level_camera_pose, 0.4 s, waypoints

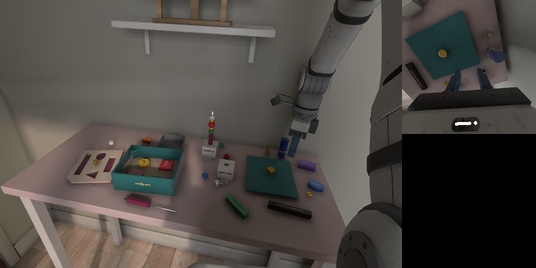R 308 388 591, -1 100 0, 47 0 88, 39. Base. Camera 468, 2 50 87, 100 -4 0
R577597398499600500547500588039 B500500500

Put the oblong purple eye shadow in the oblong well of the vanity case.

R594604400500600500542500591039
